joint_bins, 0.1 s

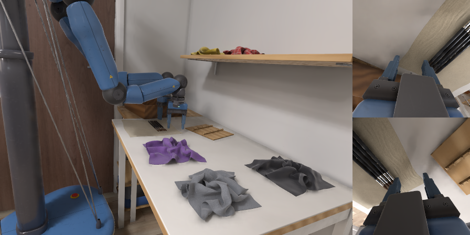R joints 0 15 91 0 -106 -61, 523 -216 28, 0 1 -100, 87 -49 -1, 62. L joints -28 32 65 0 -97 -49, 557 -41 29, 0 0 -100, -97 -23 0, 62. Torso joints 629. Base. Camera -46 -1047 336, 55 80 -25, 83 -54 8

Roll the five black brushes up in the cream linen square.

128 128 128 128 128 139 167 128 128 127 128 128 139 169 128 128 128 128
